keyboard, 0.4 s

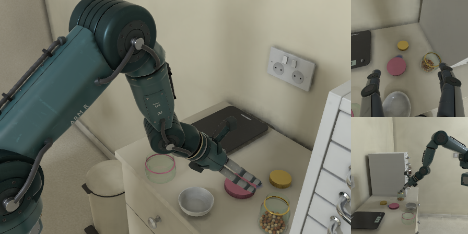R 136 544 596, 69 66 30, 43 -4 -90, 106, tips 0 -64 122, 10 62 123, -10 62 123. Camera 681, 0 57 82, 100 0 0

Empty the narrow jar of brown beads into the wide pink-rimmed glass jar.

> d14 f13 s37 i3 e10 l4
